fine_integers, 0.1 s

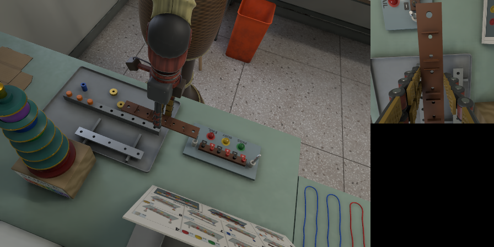R 639 -18 168, -1 -1 -100, 96 -28 0, 35. Base. Camera 1016 -1 743, -53 8 -84, -6 99 13
63875,-1838,16790,25105,18842,-165,3527,0,0,0

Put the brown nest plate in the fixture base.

64491,3324,17546,25063,18960,-59,2256,4,5,1
